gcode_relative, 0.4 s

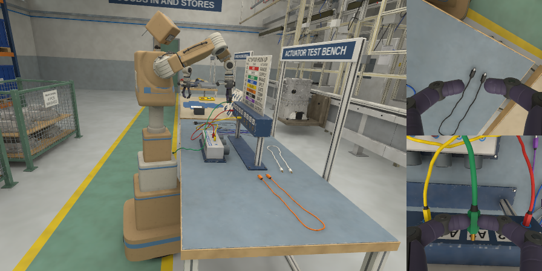R 457 -156 299, 8 -2 -100, 21 98 0, 7, tips 0 -13 130, 0 11 131. L 303 362 239, 0 -1 -100, -29 96 -1, 22, tips 0 19 130, 0 -19 131. Base. Camera -177 -1493 550, 31 90 -32, 95 -31 5

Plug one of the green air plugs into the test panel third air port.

T1 G91 G1 X0.4 Y-0.1 Z-0.2 A0.0 B0.0 C0.0 S0.0
T2 G91 G1 X0.4 Y-0.1 Z-0.1
M100 (base) 4.9 14.4 -0.3
